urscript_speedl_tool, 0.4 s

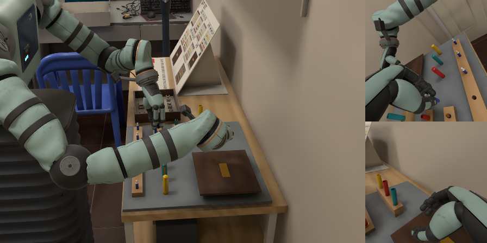R 73 574 924, -32 77 56, 87 0 50, 31, tips 13 18 105, 20 61 105, 5 61 106. L -78 563 1002, 1 100 -1, -57 1 82, 0, tips 13 -33 104, 19 -45 105, 6 -45 105. Base. Camera 661, 0 48 88, 100 0 0

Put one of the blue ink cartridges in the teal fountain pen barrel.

speedl(in_tool([0.000, 0.001, 0.001, 0.00, 0.00, 0.00]), a=5) # right
rq_move(157) # right
set_thumb([0.000, 0.000, 0.000]) # right
set_index([0.000, 0.000, 0.000]) # right
set_middle([0.000, 0.000, 0.000]) # right
speedl(in_tool([-0.197, -0.081, -0.075, 0.07, 0.01, 0.01]), a=5) # left
rq_move(255) # left
set_thumb([0.000, 0.003, 0.001]) # left
set_index([0.001, -0.003, 0.001]) # left
set_middle([-0.001, -0.003, 0.001]) # left
set_base([0.000, 0.000, 0.000])
